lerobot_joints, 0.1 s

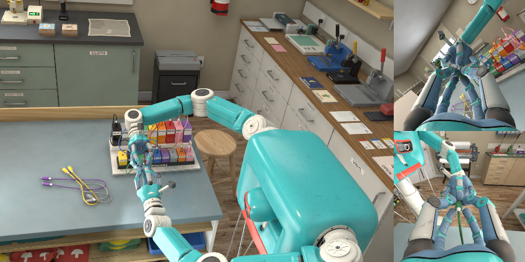R joints 39 75 -45 85 161 -77 39, 430 -308 225, -7 97 -23, 72 -11 -69, 22, tips 0 -17 123, 17 0 124, 0 18 123, -18 0 123. L joints 69 -3 -81 56 -133 -32 -68, 429 -284 219, 8 -96 25, -100 -8 0, 9, tips 0 13 123, 9 0 123, 0 -9 124, -12 0 122. Torso joints 510. Base. Camera 601 750 1123, -26 -79 -56, -97 23 12
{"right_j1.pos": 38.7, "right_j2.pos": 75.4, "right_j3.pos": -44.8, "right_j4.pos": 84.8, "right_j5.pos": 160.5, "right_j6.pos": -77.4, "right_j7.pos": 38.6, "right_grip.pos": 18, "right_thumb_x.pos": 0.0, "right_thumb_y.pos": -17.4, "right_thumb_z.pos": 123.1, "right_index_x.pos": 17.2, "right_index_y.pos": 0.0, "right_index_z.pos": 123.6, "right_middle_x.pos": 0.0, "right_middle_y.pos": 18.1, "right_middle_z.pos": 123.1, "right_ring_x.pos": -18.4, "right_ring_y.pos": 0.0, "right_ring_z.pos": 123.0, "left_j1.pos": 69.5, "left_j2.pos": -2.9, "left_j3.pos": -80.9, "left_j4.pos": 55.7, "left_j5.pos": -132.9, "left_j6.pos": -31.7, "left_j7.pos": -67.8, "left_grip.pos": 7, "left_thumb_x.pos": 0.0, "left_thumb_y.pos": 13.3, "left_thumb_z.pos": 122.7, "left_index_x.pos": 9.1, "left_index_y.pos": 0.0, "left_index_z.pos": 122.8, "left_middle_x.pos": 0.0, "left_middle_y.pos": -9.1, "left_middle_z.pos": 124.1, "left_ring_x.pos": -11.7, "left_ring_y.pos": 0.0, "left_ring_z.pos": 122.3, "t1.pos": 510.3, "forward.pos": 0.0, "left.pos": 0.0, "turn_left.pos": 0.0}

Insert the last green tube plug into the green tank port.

{"right_j1.pos": 38.8, "right_j2.pos": 75.4, "right_j3.pos": -44.9, "right_j4.pos": 84.8, "right_j5.pos": 160.5, "right_j6.pos": -77.4, "right_j7.pos": 38.6, "right_grip.pos": 10, "right_thumb_x.pos": 0.0, "right_thumb_y.pos": -12.4, "right_thumb_z.pos": 123.1, "right_index_x.pos": 11.2, "right_index_y.pos": 0.0, "right_index_z.pos": 123.5, "right_middle_x.pos": 0.0, "right_middle_y.pos": 13.1, "right_middle_z.pos": 123.1, "right_ring_x.pos": -13.4, "right_ring_y.pos": 0.0, "right_ring_z.pos": 123.0, "left_j1.pos": 69.5, "left_j2.pos": -2.9, "left_j3.pos": -80.9, "left_j4.pos": 55.7, "left_j5.pos": -132.9, "left_j6.pos": -31.7, "left_j7.pos": -67.8, "left_grip.pos": 0, "left_thumb_x.pos": 0.0, "left_thumb_y.pos": 5.2, "left_thumb_z.pos": 118.6, "left_index_x.pos": -1.9, "left_index_y.pos": -1.0, "left_index_z.pos": 116.8, "left_middle_x.pos": -2.0, "left_middle_y.pos": 2.1, "left_middle_z.pos": 117.9, "left_ring_x.pos": 0.3, "left_ring_y.pos": -1.0, "left_ring_z.pos": 116.3, "t1.pos": 510.2, "forward.pos": 0.1, "left.pos": 0.0, "turn_left.pos": 0.0}
